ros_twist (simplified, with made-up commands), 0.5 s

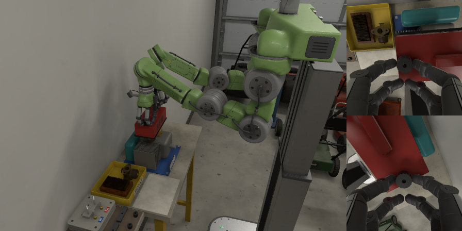R 542 -89 1130, 0 0 -100, 88 -47 0, 25, tips 19 -20 147, 18 20 147, -18 8 143, -18 -8 143. L 534 90 1130, 0 0 -100, -11 -99 0, 25, tips 19 20 146, 18 -20 147, -18 -8 143, -18 9 143. Base. Camera 156 1040 1771, 23 -83 -51, -96 -27 0

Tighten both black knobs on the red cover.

right_twist: {linear: {x: 0.021, y: -0.004, z: 0.018}, angular: {x: 0.00, y: 0.00, z: 1.24}}
right_gripper: {position: 0.028}
right_thumb: {thumb_x: 0.000, thumb_y: -0.003, thumb_z: 0.000}
right_index: {index_x: 0.000, index_y: 0.000, index_z: 0.000}
right_middle: {middle_x: 0.000, middle_y: 0.021, middle_z: 0.006}
right_ring: {ring_x: 0.000, ring_y: -0.020, ring_z: 0.006}
left_twist: {linear: {x: 0.005, y: -0.022, z: 0.015}, angular: {x: 0.00, y: 0.01, z: 1.24}}
left_gripper: {position: 0.029}
left_thumb: {thumb_x: 0.000, thumb_y: 0.003, thumb_z: 0.000}
left_index: {index_x: 0.000, index_y: 0.000, index_z: 0.000}
left_middle: {middle_x: 0.000, middle_y: -0.024, middle_z: 0.008}
left_ring: {ring_x: 0.000, ring_y: 0.022, ring_z: 0.007}
cmd_vel: {linear: {x: 0.000, y: 0.000}, angular: {z: 0.000}}
